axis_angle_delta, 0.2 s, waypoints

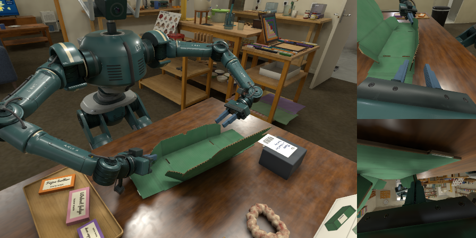R 447 -120 791, -21 87 -44, -94 -31 -16, 2. L 481 232 804, -16 -89 -43, -95 26 -19, 40. Base. Camera 911 -438 1314, -61 58 -54, 68 73 2

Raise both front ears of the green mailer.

right position: 0.0 0.0 -0.1; rotation: -0.89 0.44 -0.15 1.1; gripper: 0.0
left position: 0.1 -2.0 -1.1; rotation: 0.03 -0.01 -1.00 1.8; gripper: 2.9
base: 0.0 0.0 0.0
